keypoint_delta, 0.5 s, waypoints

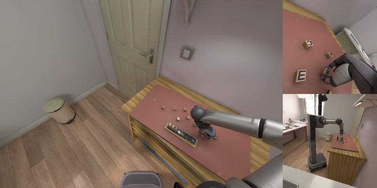R 368 596 216, 0 100 0, 89 0 -45, 8, tips 12 24 104, 13 52 105, 6 36 59, -8 34 53. Base. Head 0 48. Camera 1488, 0 74 67, 100 0 0

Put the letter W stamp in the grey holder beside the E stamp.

R485456501500499501480500500t500503499i500499500m500500499r500501497 B500500500
